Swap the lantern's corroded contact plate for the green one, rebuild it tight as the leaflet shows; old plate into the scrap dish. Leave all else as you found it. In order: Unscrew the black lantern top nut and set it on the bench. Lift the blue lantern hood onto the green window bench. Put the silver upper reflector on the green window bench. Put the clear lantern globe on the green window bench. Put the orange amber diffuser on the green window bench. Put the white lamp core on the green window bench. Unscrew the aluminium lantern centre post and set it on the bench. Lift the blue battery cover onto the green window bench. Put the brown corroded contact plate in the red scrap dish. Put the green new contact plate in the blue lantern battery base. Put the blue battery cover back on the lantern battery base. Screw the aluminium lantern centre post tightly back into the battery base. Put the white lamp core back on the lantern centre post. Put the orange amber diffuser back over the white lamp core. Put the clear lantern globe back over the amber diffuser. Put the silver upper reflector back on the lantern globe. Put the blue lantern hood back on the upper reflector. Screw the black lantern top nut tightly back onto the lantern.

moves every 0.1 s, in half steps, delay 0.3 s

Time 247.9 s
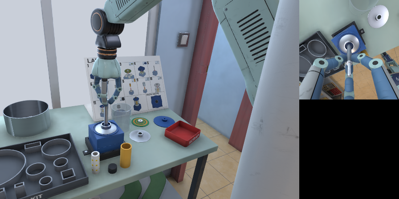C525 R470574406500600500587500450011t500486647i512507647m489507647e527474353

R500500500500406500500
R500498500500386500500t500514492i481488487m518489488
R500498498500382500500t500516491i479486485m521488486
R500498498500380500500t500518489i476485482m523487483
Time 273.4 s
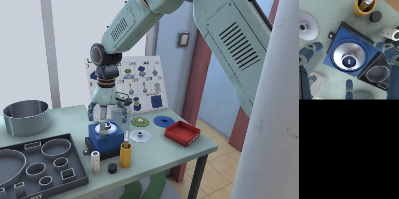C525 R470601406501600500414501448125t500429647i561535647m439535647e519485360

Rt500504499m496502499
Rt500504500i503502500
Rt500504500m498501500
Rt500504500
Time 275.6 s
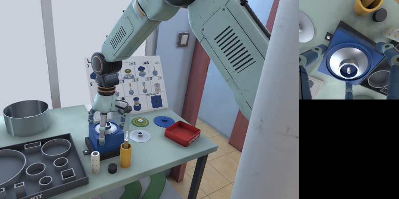C525 R470604406500600500414500448115t500441647i560535647m441533647e518486361

Rt500496500i499500500m501500500
Rt500501500i497498500m504498500
Rt500501500i502501500m499501500
Rt500501500
Rt500501500i501501500
Ri501501500
Rt500498500i498499500m502499500
Rt500505500i489494501m512493501
Rt500501500i497498500m504498500
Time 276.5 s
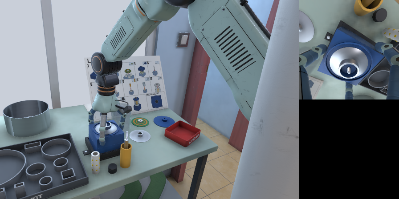C525 R470604406500600500414500448109t500442647i557532647m445531647e518486361

Ri502501500m499501500
Ri494497500m507497500
Rt500508501i483491501m517491501
R500492500t500515500i475486500m525486499
R500480500
R500462500i476488500m524488499
R500448500
R500440500t500514499i476489500
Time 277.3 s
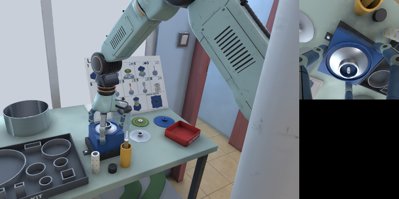C525 R470603406500600500414500448106t500443647i556531647m445530647e519485360

R500440500
R500440500
R504442500
R524438499
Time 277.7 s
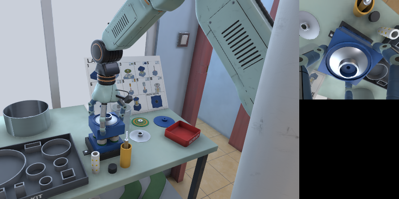C525 R470592406500600501414500448106t500443647i556530647m445530647e523479357

R550440500
R576452499
R592472497
R596498497498502498500
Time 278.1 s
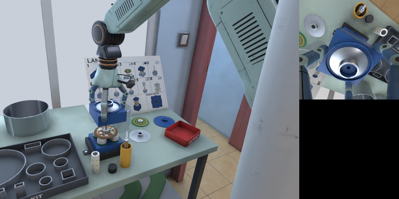C525 R473579406500600501414500448106t500443647i556531647m445530647e530473352

R594522495
R586546496m525489499
R574566497
R556582497
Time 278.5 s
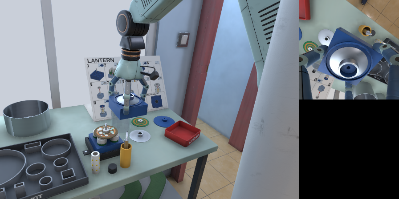C525 R493575405500600500414500449106t500443647i556531647m445530647e541466348

R540590499
R528594499502502500500
R518598498
R510584499
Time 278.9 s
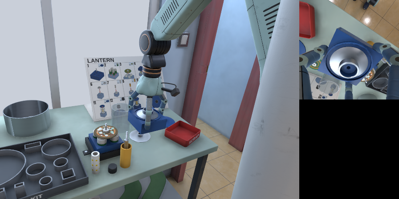C525 R508590405500600499414500449106t500444647i556531647m446530647e541469353

R504574498
R500550500500500500500
R500530500t500512499i478491500m523491499
R500514500t500505500i490496501m510496501
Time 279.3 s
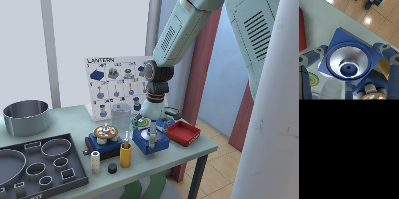C525 R511610405500600500414500450106t500444647i556531647m446530647e536477364

Rt500499500i501500500m499500500
Rt500497500i502501500m498501500
Rt500496500i504502500m496502500
Rt500484500i511507500m490507500
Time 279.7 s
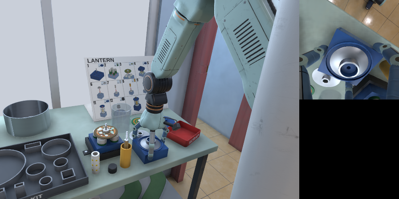C525 R511616405500600500414500450107t500443647i556531647m445531647e535480366

Ri510508500m490507500
Ri504504499m494504499
Ri498500499
Rm501500500
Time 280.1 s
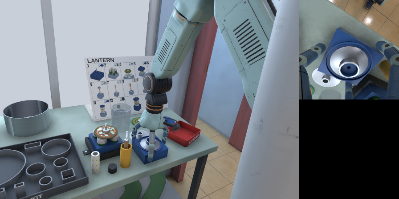C525 R511616405500600500414500450132t500429647i567537647m436536647e535480366

hold
hold
hold
R500484500t500499500
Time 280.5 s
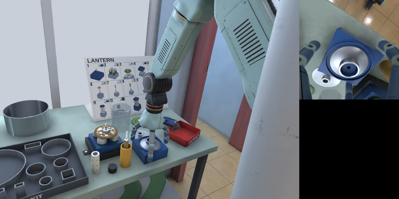C525 R511616405500600500414500450134t500426647i565537646m435538647e535480366

R500464500t500505500i494497500m505497500
R500444500t500511500i489494500m510494500
R500432498i489494500m510494500
R498432500t500508499i489494500m510494499
R496442500t500505500i489494501m510494500
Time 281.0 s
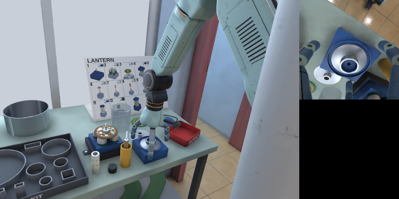C525 R511611405500600500414500450128t500428647i562536646m437536647e537476362

R494448501t500504500i489494500m511494500
R490450501t500506500i490494500m511494500
R488450501t500508500i490494498m511494500
R484450502t500509499i490494493m510494495
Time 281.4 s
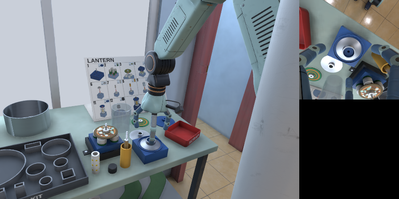C525 R511597404500600500414500450100t500439647i548528647m450529646e541469354

R480450500t500509500i490494490m510494491
R478452501t500509500i489494488m511493487
R476454501t500512495i490494492m510494490
R472456501t500512491i491495496m510495495
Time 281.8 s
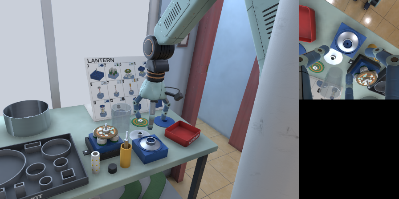C525 R508586405500600500414500450074t500448646i535520643m464521644e543466349

R468458502t500511488i497498498m503499498
R466460502500498500500t500512490i497498499m504498499
R464464502t500509495m502499500
R460466503t500507498
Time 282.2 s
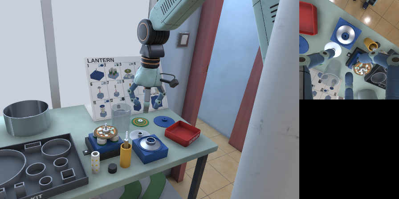C525 R502575405500600500414500450046t500462640i524514633m476514633e544465346

R456472501t500497503i498499499m502498499
R452478502t500498501i493496497m507496496
R448486502t500499499i500500501m500499500
R448496502t500506497i500500501m500500501
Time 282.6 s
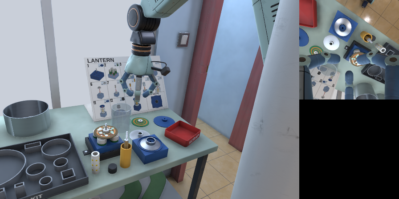C525 R494567405500600500414500449036t500473633i522513632m478513633e541465345

R450508502t500505499i503502502m497502502
R452520502
R458530501
R466538502
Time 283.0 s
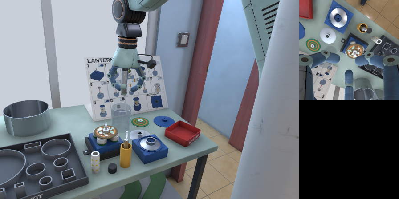C525 R482565405500600500414500449033t500473633i520512632m480511632e536468348

R474544501500498500500
R480548500
R484550500
R488552499
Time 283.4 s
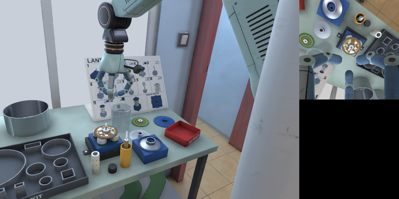C525 R473574406501600500414500448033t500475633i521512633m479512632e529473352

R492552501
R496552500
R498554500
R500554500
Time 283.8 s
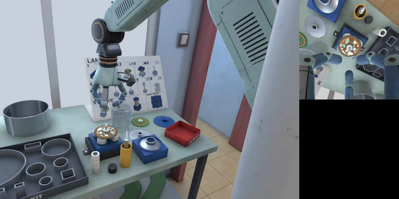C525 R470584406501600500414500448033t500475633i521512633m479512632e524478356

R500560500
R500562500
R500550500
R500528500
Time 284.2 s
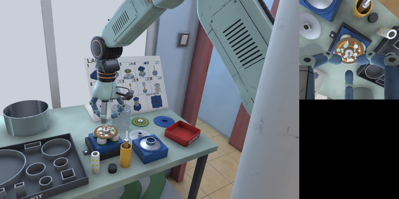C525 R470596406501600500414500448033t500475633i521512633m479512632e520483359

R502514500
hold
hold
hold
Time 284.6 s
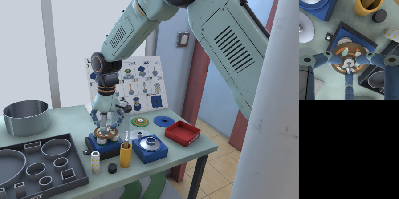C525 R470605406501600500414500448033t500475633i521512633m479512632e518486361

hold
R500502500
R500506500
R500506500
R500506500
R500500500t500499500i501500500
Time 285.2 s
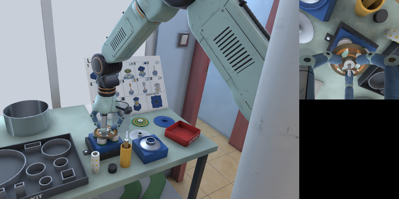C525 R470606406500600500414500448033t500475633i521512633m479512632e518486362

Rt500499500
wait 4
Rt500505500i496498500m504498500
hold
R500502500t500505500i496498500m504497500
Rt500504500i496498500m504497500
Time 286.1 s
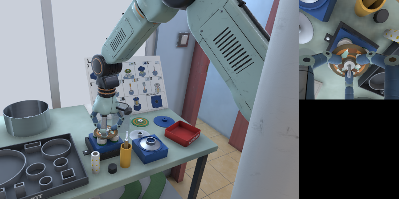C525 R470606406500600500414500448033t500476633i521512633m479512632e518487362

R500504500i496498500m504497500
Rt500503500i496498500m504498500
R500502500t500503500i496498500m500501500
Rt500504500i500500501m499501500
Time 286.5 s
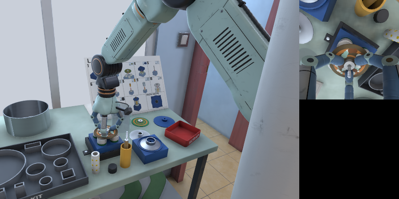C525 R470606406500600500414500448022t500481633i517510632m484509632e518487362

Rt500500499i499499499m502499499
Rt500501498i496497497m506497497
Rt500502498i495496496m507496496
Ri495497497
Rm505497498
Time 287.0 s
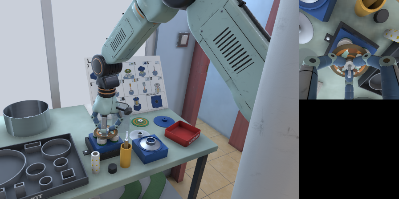C525 R470606406500600500414500448019t500483632i515509633m484509632e518487362

hold
hold
R500492500
R500482500500500502500
R500472500
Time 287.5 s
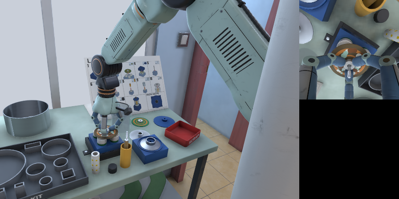C525 R470606406500600500414500448017t500483632i514508632m486508632e518487362

R500466500
R500462500
R502458500
R508450503
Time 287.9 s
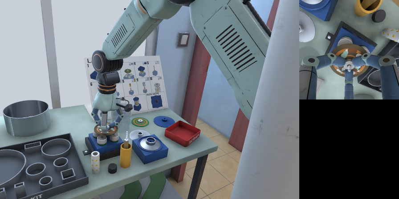C525 R470601406499600500414500448017t500483632i514508632m486508632e520484360

R521444508500502500500
R546448517500504500500
R573458526498504500500
R588474532498506498500
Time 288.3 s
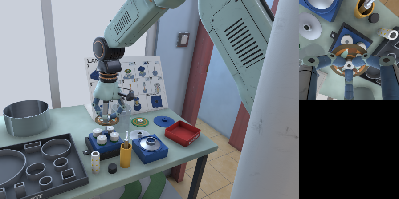C525 R472590407499600500414500449017t500483632i514508632m486508632e524479357

R595490533500506498500
R595500535500506498500
R593508533500506500500i495499498m505497497
R595516535500506500500
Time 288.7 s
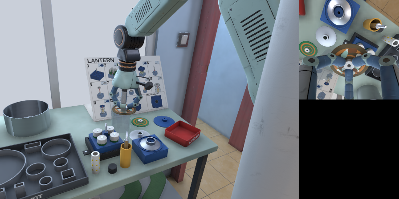C525 R491584413499600500412499452017t500483632i514508632m486508632e535473356

R595520533500506498500
R593524533502508498500
R590528532502508498500
R590534532500506498500
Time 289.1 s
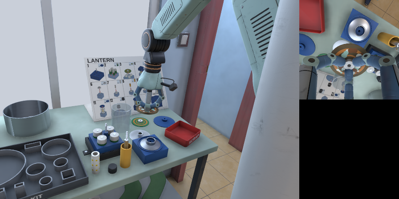C525 R511587421499600499410499456017t500483632i514508632m485507632e543472359

R588538532500506498500
R584544530502506500500
R580550527502506500500
R569558524500506498500
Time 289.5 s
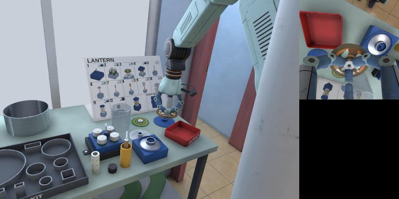C525 R531594428499600499408499461017t500483632i514508632m485507632e549474366

R557562522500506498500
R536554514
R517538506502502500500
R506520501502502500500
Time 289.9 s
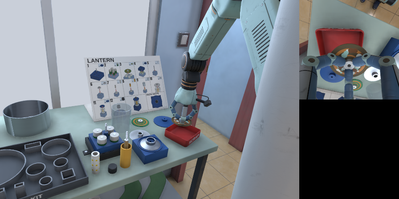C525 R547607433499600499406499465017t500483632i514508632m485507632e555481375

hold
hold
Rm506498496
R498502500
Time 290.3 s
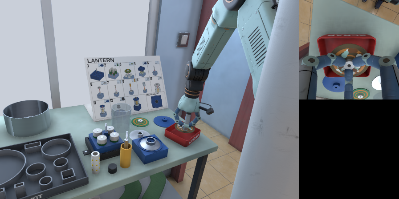C525 R549612434499600500406499466017t500483632i514508632m485507632e555484378

R500510504
R501520510
R501530508
R500536502
R500534500
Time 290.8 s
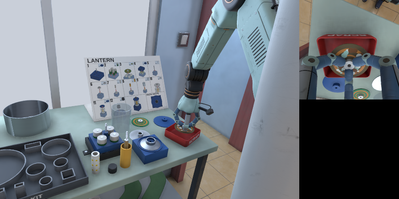C525 R549613435500600500406500466017t500483632i514508632m486508632e555485380

R500530498
R500522500
R500516500t500502499i497498498m504498498
Rt500501499i499499499m502499499
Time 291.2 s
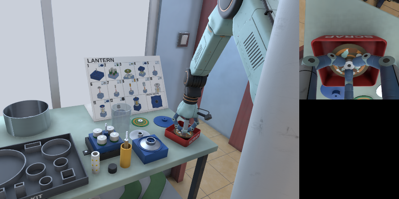C525 R549621436500600500406499466017t500483632i514508632m486508632e555490384

Rt500499500i501501500m499501500
Rt500497500i503502500m497502500
Rt500496500i503502500m497502500
hold
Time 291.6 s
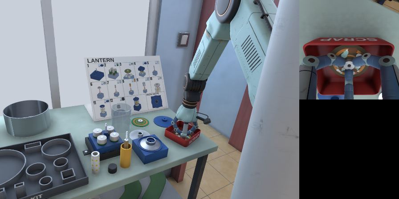C525 R549624436500600500406500466018t500483632i515508632m485508632e555491385

hold
Rm499501500
hold
hold
